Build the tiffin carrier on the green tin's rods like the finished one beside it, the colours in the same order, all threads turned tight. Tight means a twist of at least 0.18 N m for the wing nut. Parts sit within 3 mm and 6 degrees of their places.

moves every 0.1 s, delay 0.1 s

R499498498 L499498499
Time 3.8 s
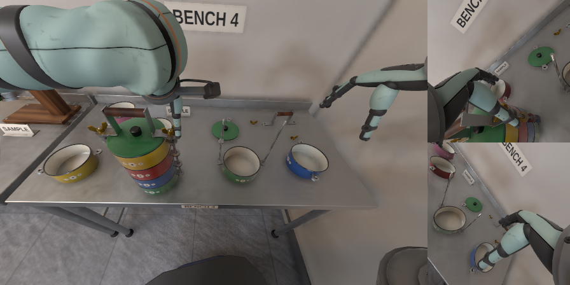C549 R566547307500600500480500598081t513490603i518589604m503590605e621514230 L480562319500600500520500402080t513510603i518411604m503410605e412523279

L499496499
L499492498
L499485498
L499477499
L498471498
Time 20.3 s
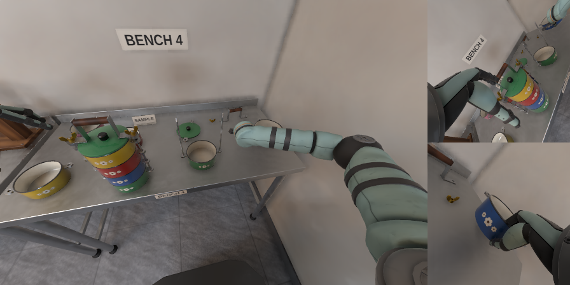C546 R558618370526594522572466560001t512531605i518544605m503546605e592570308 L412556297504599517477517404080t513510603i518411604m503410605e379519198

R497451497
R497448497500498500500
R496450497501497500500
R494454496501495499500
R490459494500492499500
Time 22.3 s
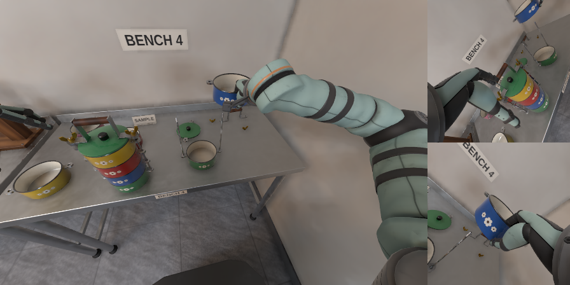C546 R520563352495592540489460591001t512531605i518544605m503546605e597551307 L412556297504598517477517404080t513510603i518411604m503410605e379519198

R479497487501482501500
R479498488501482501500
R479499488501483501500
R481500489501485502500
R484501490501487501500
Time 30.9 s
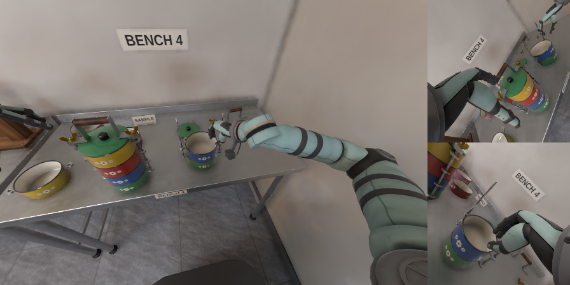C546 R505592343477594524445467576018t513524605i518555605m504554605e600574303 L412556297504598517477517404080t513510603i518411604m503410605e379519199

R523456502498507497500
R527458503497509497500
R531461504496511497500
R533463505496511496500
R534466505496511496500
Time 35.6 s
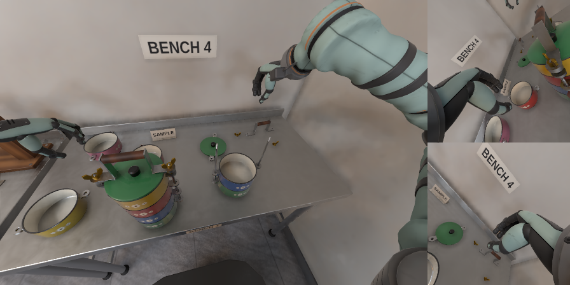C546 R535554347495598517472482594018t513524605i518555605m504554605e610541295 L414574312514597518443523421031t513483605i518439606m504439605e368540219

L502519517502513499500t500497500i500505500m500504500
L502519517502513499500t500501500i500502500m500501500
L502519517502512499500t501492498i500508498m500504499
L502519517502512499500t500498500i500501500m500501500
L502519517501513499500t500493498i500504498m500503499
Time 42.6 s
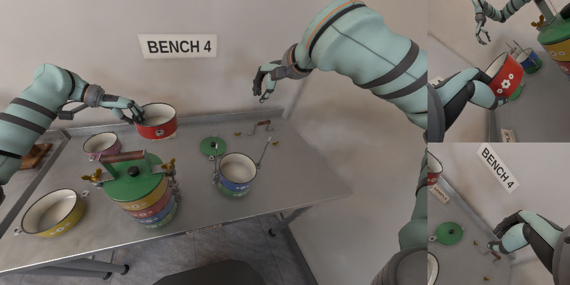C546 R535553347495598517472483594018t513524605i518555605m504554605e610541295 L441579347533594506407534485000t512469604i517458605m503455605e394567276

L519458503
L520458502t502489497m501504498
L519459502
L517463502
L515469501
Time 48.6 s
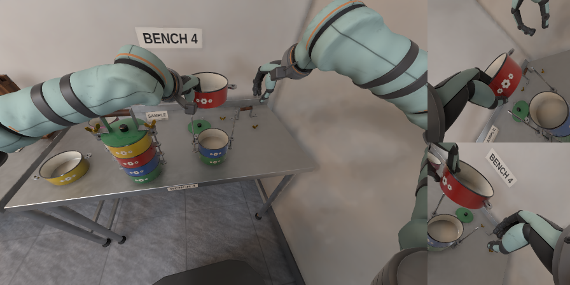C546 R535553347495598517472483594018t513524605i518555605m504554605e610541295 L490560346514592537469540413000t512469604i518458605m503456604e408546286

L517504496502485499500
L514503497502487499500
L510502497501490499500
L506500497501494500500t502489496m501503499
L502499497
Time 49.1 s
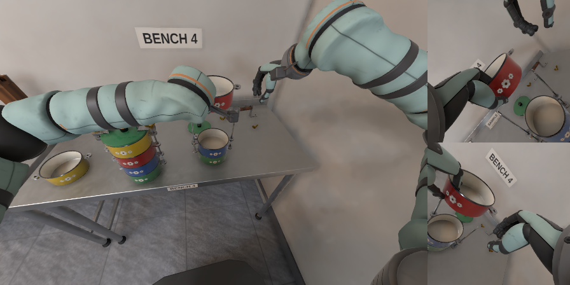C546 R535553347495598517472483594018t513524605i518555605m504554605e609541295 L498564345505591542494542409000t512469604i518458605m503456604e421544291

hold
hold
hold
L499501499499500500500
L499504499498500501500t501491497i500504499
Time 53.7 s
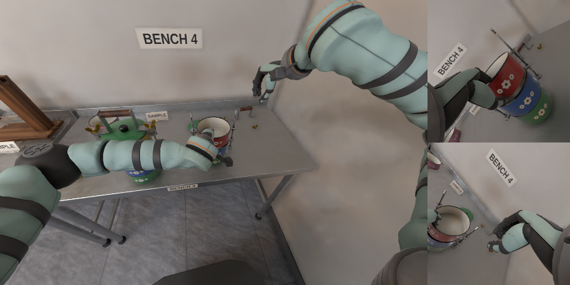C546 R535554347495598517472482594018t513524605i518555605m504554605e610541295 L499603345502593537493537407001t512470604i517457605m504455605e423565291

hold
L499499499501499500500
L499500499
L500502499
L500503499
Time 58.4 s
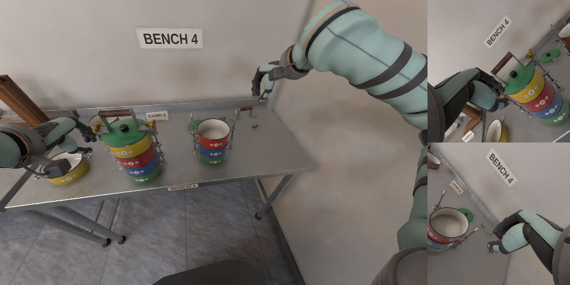C546 R534554348495598517472483594018t513524605i518555605m504554605e610541296 L424571311495593535514536408014t513474604i517447606m504447605e368548231

L457526498499497501500
L458528500500497500500
L458528502500497499500
L457528503500497499500
L457528504500496500500
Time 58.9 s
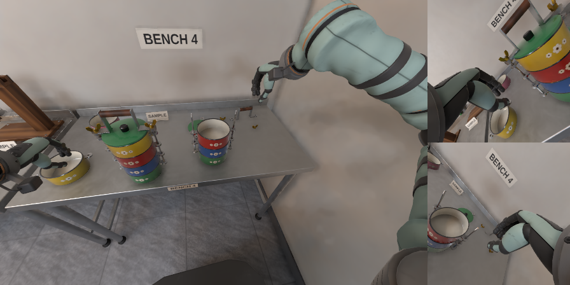C546 R534554349495598517472482594018t513524605i518555605m504554605e609542296 L399586312493594534519535408015t513474604i517447606m504447605e369537212

L458527506500496500500
L458526507500497500500
L458526508500497500500
L460526509500497500500
L466525509500497500500
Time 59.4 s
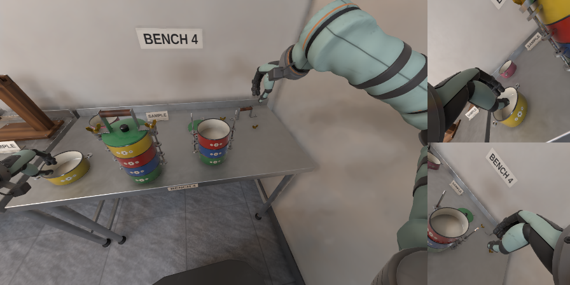C546 R534554349495598517472482594018t513524605i518555605m504554605e610541296 L375601315492594533524534409015t513474604i517447606m504447605e368542212

L474521508
L484515505500498500500
L492509502
L497504500
hold
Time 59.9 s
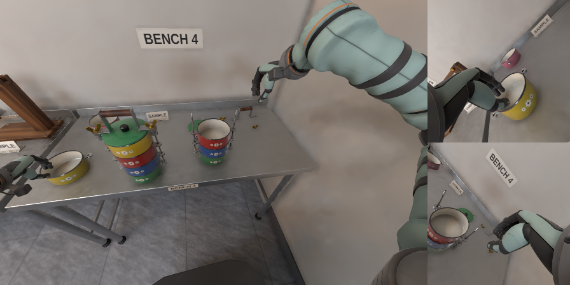C546 R534554348495598517472483594018t513524605i518555605m504554605e610541296 L362613319491594532528534410015t513474604i517447606m504447605e366552215

L501499499
hold
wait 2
L502498499
L503498500
hold
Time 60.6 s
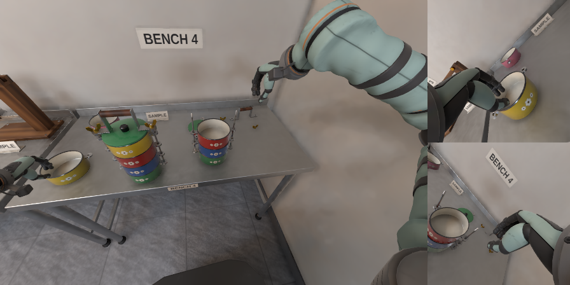C546 R534554348495598517472483594018t513524605i518555605m504554605e610541296 L362613319491594533528534410015t513474604i517447606m504447605e366553215

hold
L500503498
L500508498
L499515498501499501500
L499520499
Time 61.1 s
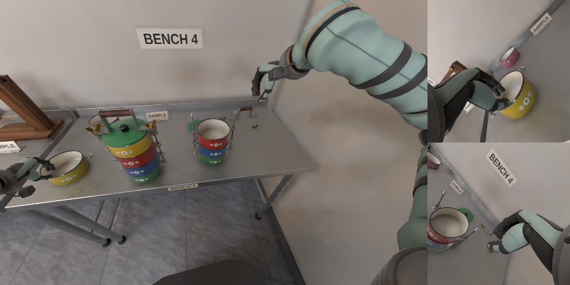C546 R534554348495598517472482594018t513524605i518555605m504554605e610541296 L362615319491594533528534410015t513474604i517447606m504447605e366555215

L499523499
L500523499
L500521499e501516504
L501517499e501513504
L501511499e502513502
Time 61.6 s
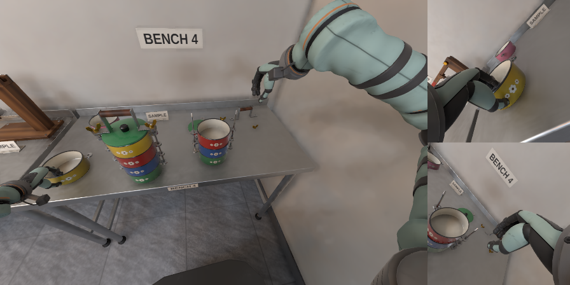C546 R534554348495598517472482594018t513524605i518555605m504554605e610541296 L362628319490594533528535411015t513474604i517447606m504447605e367566216

L501506499e501507501
Le501505502
hold
hold
Lt500499501i500505500m500502501
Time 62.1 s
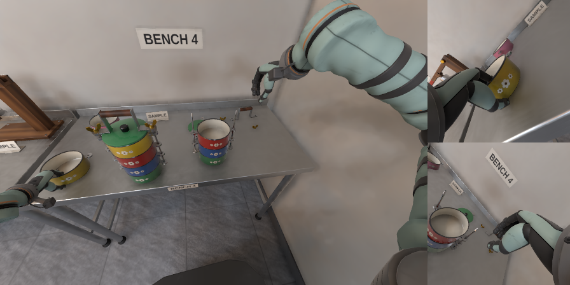C545 R534554349495598517472482594018t513524605i518555605m504554605e610542296 L362632319490594533528535411015t513474604i517447606m504447605e367570216

Lt500496501i500507500m500504501
Lt500496500i500507499m500504500
Lt500494500i500508500m500506500
Lt500494500m500506500
Lt500499500i500501500m500505500
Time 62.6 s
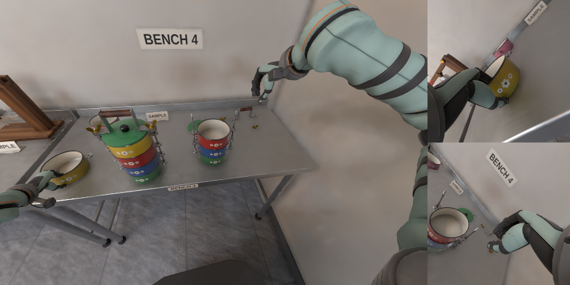C546 R534554349495598517472483594018t513524605i518555605m504554605e610542296 L362632319490594533528535411006t513471605i517454605m504451605e367570216

Lt500497499i500502499m500501499
Lt501492497i500504498m500501498
Lt501487495i499507497m500502498
Lt502486495i499508497m500504498
hold
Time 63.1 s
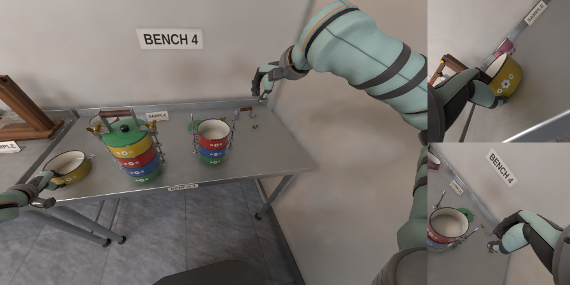C546 R534554349495598517472483594018t513524605i518555605m504554605e610542296 L362632319490594533528534410001t512469604i517457605m503455605e367569216

L501495499
L501492499
L501487499
L501484499
L501485499
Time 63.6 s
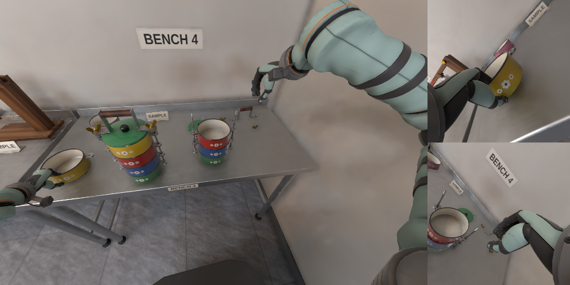C546 R534554348495598517472483594018t513524605i518555605m504554605e610542296 L362629319490594533528534410000t512469604i517457605m503455605e367567216

L501489499
L501493499
hold
hold
hold
L503493499
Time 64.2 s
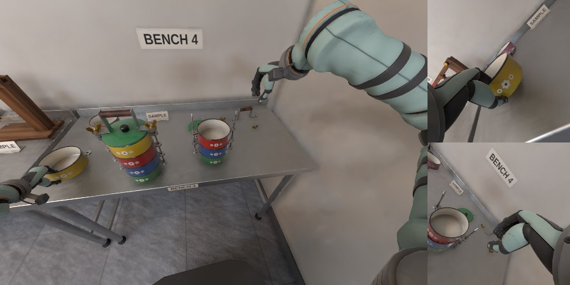C546 R534554349495598517472483594018t513524605i518555605m504554605e610542296 L362626319490594533528534410000t512469604i517457605m503455605e366564216

L506487499
L511477501501501501500
L515469502
L519460502501501500500
L521455503501502500500
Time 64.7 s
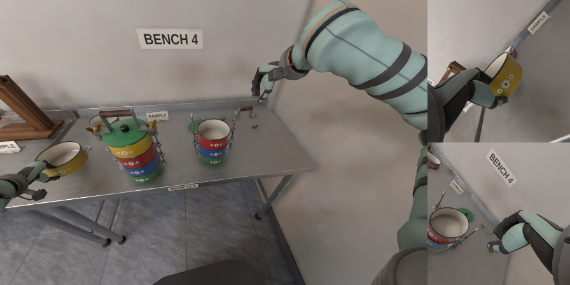C546 R534554348495598517472483594018t513524605i518555605m504554605e610542296 L366618320489594533527535410000t512469604i517457605m503455605e366559215

L522453503501502500500
L523453503501502500500
L523453503501502500500
L522453503501502500500
L522453503
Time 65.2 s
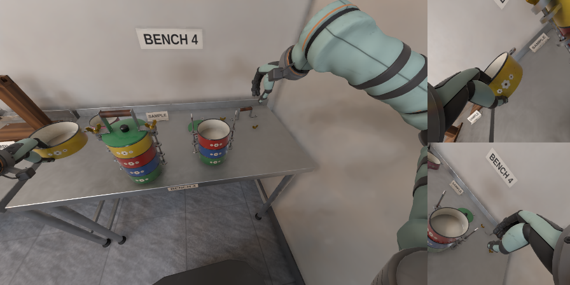C546 R534554349495598517472483594018t513524605i518555605m504554605e610542296 L378593322490593534525536410000t512469604i517458605m503455605e367545216

L523454503501502500500
L524455503
L526456504501502500500
L529458504501502500500
L532461505501503500500
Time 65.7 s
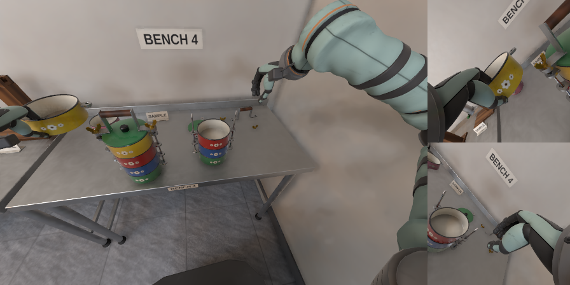C546 R534554349495598517472483594018t513524605i518555605m504554605e610542296 L390569324491593535522536409000t512469604i517458605m503455605e368542220

L535464506502503500500
L538467506502503500500
L541473506501503500500
L543479506501503500500
L546485507502503500500
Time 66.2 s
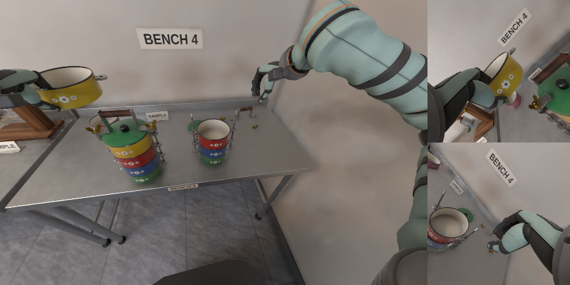C546 R534554348495598517472483594018t513524605i518555605m504554605e610541296 L410552328493593536517537409000t512469604i517458605m503455605e370544238

L548491507502504499500
L549496507502504499500
L549498507502504500500
L549499508502504500500
L549500508501504500500
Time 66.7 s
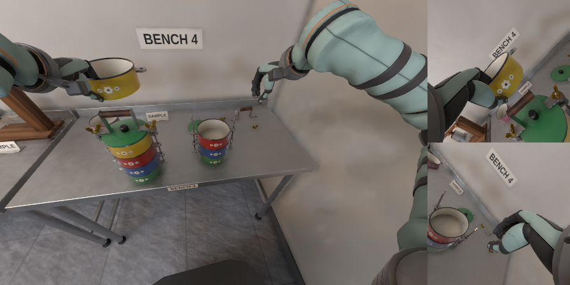C546 R534554348495598517472483594018t513524605i518555605m504554605e609541296 L433548332496592538512539409000t512469604i517458605m503455605e379543259

L548502507501504500500
L547505507502503499500
L547508507502503499500
L546511506502504499500
L546512506502504499500
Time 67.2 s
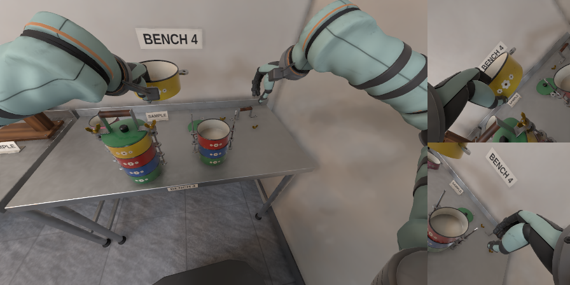C546 R534554348495598517472483594018t513524605i518555605m504554605e609541296 L460551337498592540506540409000t512469604i517458605m503455605e396542277

L545514507501504500500
L545514507501504500500
L544513506502503499500
L539512505502503499500
L532510504502503499500
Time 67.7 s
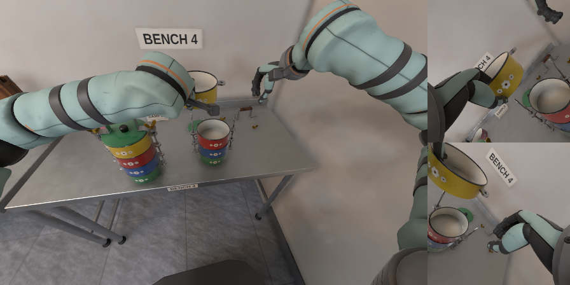C546 R534554348495598517472483594018t513524605i518555605m504554605e609541295 L485559342501591541500541409000t512469604i517458605m503455605e415546289

L522506503
L512503501501501499500
L505500499
hold
hold
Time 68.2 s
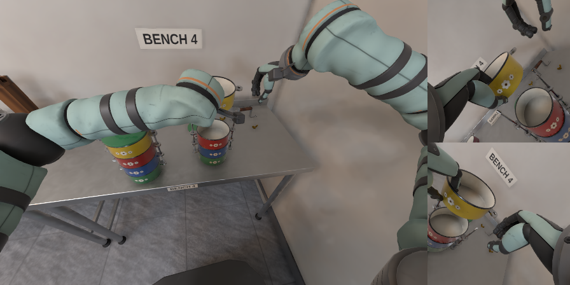C546 R534554348495598517472483594018t513524605i518555605m504554605e609541296 L499564344503591542497542409000t512469604i517458605m503455605e424548292

hold
hold
hold
L498498498
L497498498
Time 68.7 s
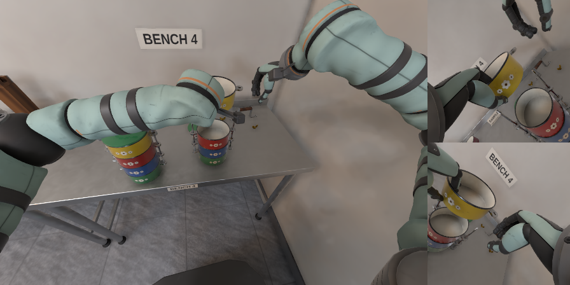C546 R534554348495598517472482594018t513524605i518555605m504554605e609541296 L499564344503591542497542410000t512469604i517458605m503455605e424549292

hold
hold
hold
L500500498499501500500t503488496i500506498m500502499
L500504499498501500500t503489496i500505498
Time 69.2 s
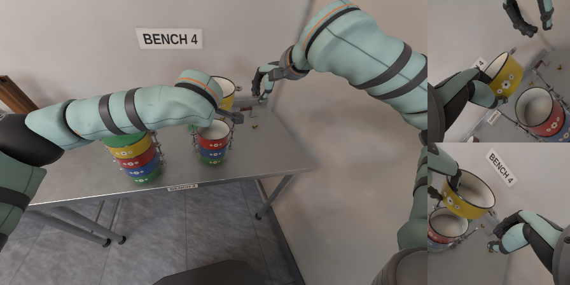C546 R534554348495598517472482594018t513524605i518555605m504554605e609541296 L499564344503591542497542410000t512469604i517458605m503455605e424549292

L499510499497502501500
L499515499496502501500t503490497
L500519499496502500500
L500521499496501500500i500504498
L499520499m500502499
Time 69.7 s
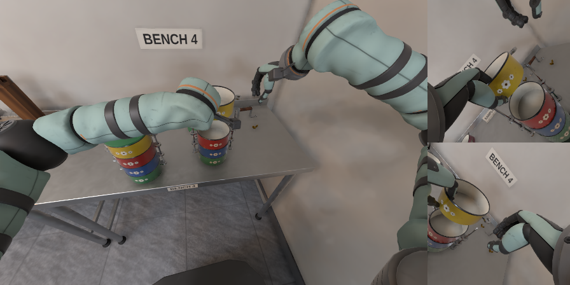C546 R534554348495598517472483594018t513524605i518555605m504554605e609541296 L499572345504593536494536407001t513469605i518458605m503455605e424552292

L499516499
L499511498
L499506498t502490497
L499501498
hold
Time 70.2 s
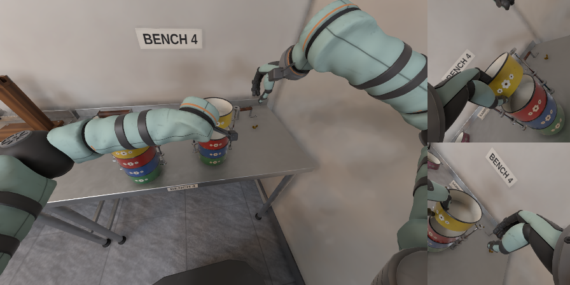C546 R534554348495598517472483594018t513524605i518555605m504554605e609541295 L499581345503594534493534406001t513469605i518457605m503455605e423558292

hold
hold
L499498498501501500500
L499500498502500500500
L499501498502500500500
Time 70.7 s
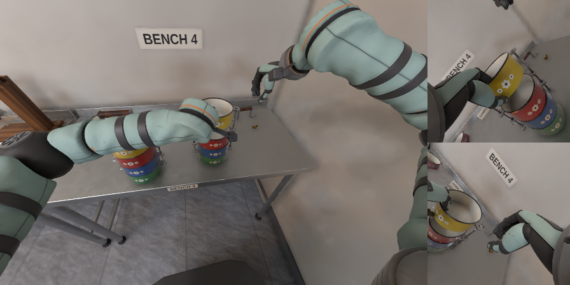C546 R534554348495598517472483594018t513524605i518555605m504554605e609541295 L499581345503594534493534406001t513469605i518457605m503454605e423558292

L500503498
L499504499501500500500
L499503499
L499501498
hold
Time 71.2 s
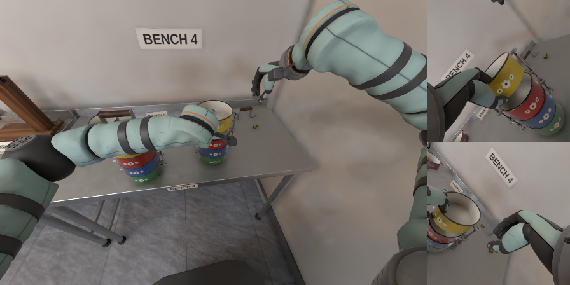C546 R534554348495598517472483594018t513524605i518555605m504554605e609541296 L499584345503594535493535407001t513469605i518457605m503454605e423560292

hold
hold
L499501499
L499504499
L499507498501499500500
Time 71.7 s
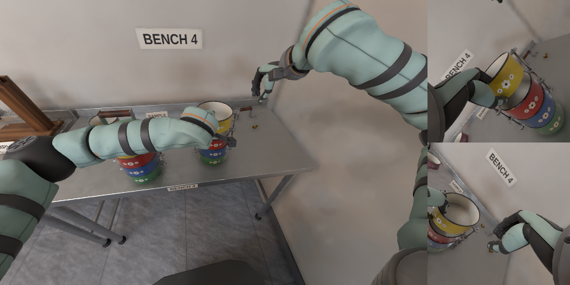C546 R534554348495598517472482594018t513524605i518555605m504554605e609541296 L499585345503594535493535407001t513469605i518457605m503454605e423560292

L500509498
L500507498
L499505498
L499502498
hold
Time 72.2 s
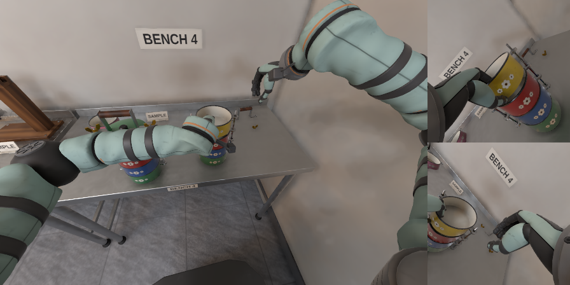C546 R534554348495598517472483594018t513524605i518555605m504554605e609541296 L499590345503593536494536407001t513469605i518457605m503454605e423564291

hold
L499499498501500499500
L499500498
L499502499501500500500
L500504499
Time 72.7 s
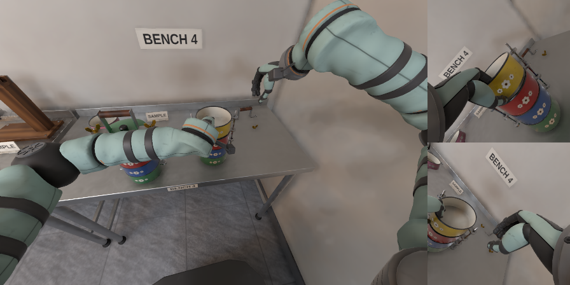C546 R534554348495598517472483594018t513524605i518555605m504554605e609541296 L499590345503593536494536407001t513469605i518457605m503454605e423564291

L500503498
L499501498
hold
Le499497501
hold
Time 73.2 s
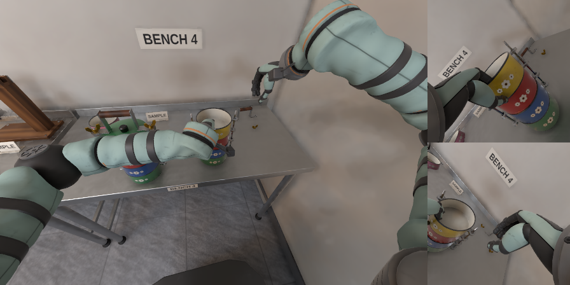C546 R534554348495598517472482594018t513524605i518555605m504554605e609541296 L499592345503593536494536407001t513469605i518457605m503454605e423566291

hold
Lt502493498i499503499
Lt501498500i500501500m500501500
Lt500501500i500499500m500499500
Lt500501500i500499500m500498500
Lt500501500i500498500m500497500
Lt500502500i500497500m500497500
Lt500506500i500492500m500494500
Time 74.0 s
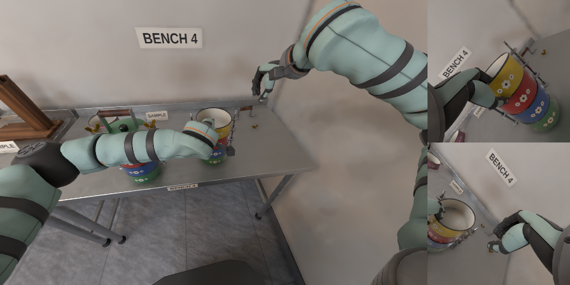C546 R534554348495598517472482594018t513524605i518555605m504554605e609541296 L499592344503593536494537407005t512471605i518455605m503452605e423564291

Lt501507499i500491500m500494500
Lt500504499
hold
Lt500499500
L499494499
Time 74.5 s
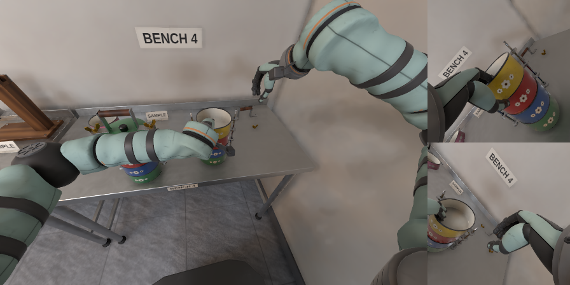C546 R534554348495598517472482594018t513524605i518555605m504554605e609541296 L499592344503593537494537407018t512477604i518446605m503446605e423564291

L499489499
L500481498
L499474498m501500500
L498468498
L495465497
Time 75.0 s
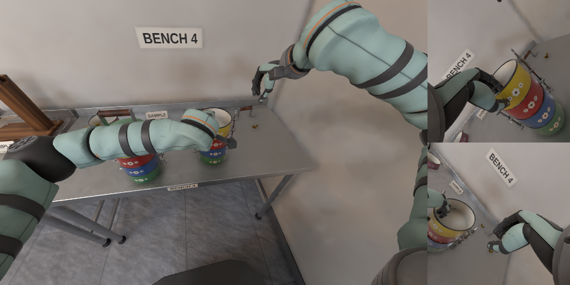C546 R534554348495598517472482594018t513524605i518555605m504554605e609541295 L499583344503593537494537407018t513476604i518446605m503446605e423561292

L488468492499501500500
L479473487498502500500e480483494
L468480483498502500500e467486488
L459486478498502500500e461492483
L454489475497502501500
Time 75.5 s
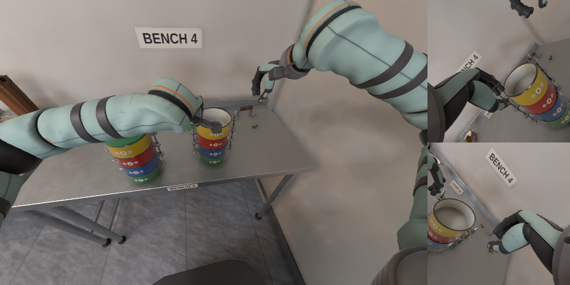C546 R534554348494598517472482594018t513524605i518555605m504554605e609541295 L490570340504594535492535407018t513476604i518446605m504446605e414551289

L453490475496502501500
L453490474496502500500
L453491474497502501500
L452491474497502501500
L452491474496503501500
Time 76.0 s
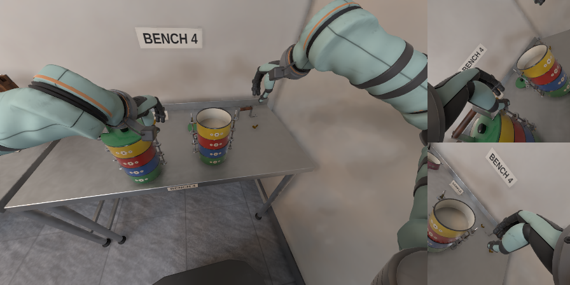C546 R534554348495598517472482594018t513524605i518555605m504554605e609541296 L463565325504595529487530405018t513476604i518446605m504446605e390548273

L452491474496503501500
L453491475496502501500
L453492475496502501500e474493441
L452491475496502500500e479491435
L452491474497502500500
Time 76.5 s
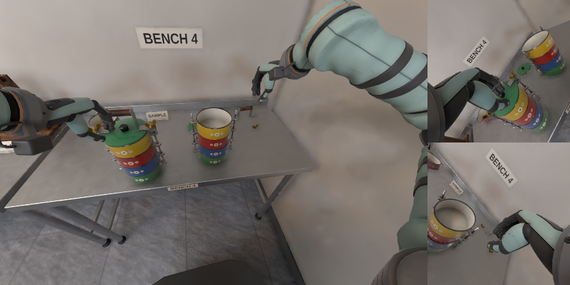C546 R534554348495598517472482594018t513524605i518555605m504554605e610541296 L437560312505597523482523404018t513476604i518446605m504446605e372544244

L453491474497502501500
L459492477497502501500
L466493481497502501500
L476493487
L484495492
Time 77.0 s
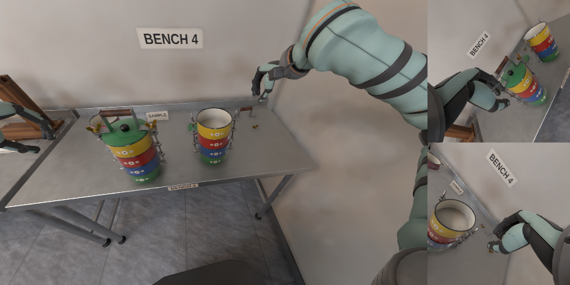C546 R534554348495598517472482594018t513524605i518555605m504554605e610541296 L417557301505598518478519404018t513476604i518446605m504446605e375524206

L492498496
L497498498
hold
L500499498500501501500
hold
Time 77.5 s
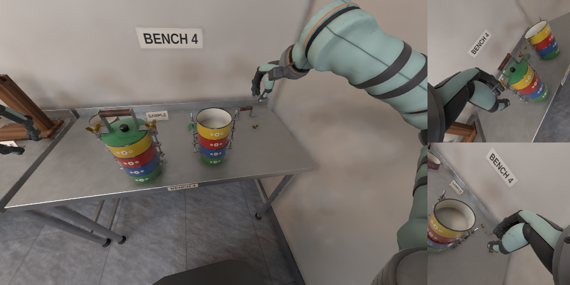C546 R534554348495598517472483594018t513524605i518555605m504554605e609541296 L412556299505598517478518404018t513476604i518446605m504446605e378520200

hold
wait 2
L501499499
hold
L501499498
hold
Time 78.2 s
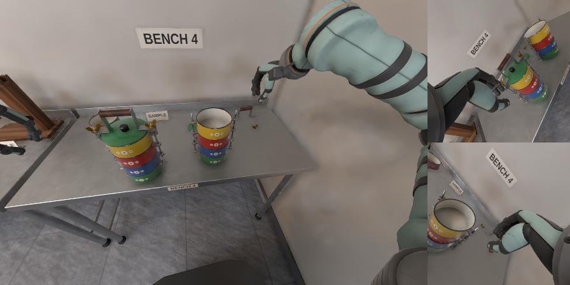C546 R534554348495598517472483594018t513524605i518555605m504554605e609541296 L412556299504598517477518404018t513476604i518446605m504446605e378520200

hold
hold
B501498504
B505493515
B512486531
